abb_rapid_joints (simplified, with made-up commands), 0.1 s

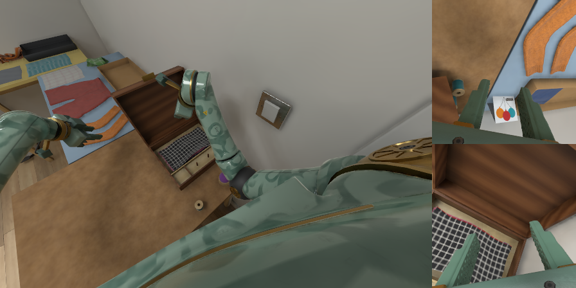R joints 30 -12 -11 110 136 117 -87, 555 -100 250, 66 17 -74, 68 -56 48, 63. L joints 59 34 -51 71 78 -70 -26, 657 240 169, 51 -27 -82, 83 39 39, 36. Torso joints 394. Base. Camera 112 -32 620, 51 -25 -82, -45 -89 0
T_ROB_R: MoveAbsJ [30.0,-11.6,-11.3,110.4,136.3,116.5,-87.5], v10, fine, tool0;
T_ROB_R: g_MoveTo 63.0;
T_ROB_L: MoveAbsJ [58.9,34.0,-50.9,71.0,78.3,-70.5,-26.2], v10, fine, tool0;
T_ROB_L: g_MoveTo 35.8;
Set_torso [394.0];
Set_base [0.0,0.0,0.0];

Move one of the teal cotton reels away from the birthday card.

T_ROB_R: MoveAbsJ [32.2,-12.0,-11.6,108.3,137.9,113.4,-78.9], v150, fine, tool0;
T_ROB_L: MoveAbsJ [58.9,34.0,-50.9,71.1,78.3,-70.5,-26.1], v10, fine, tool0;
Set_base [0.1,-0.1,0.0];
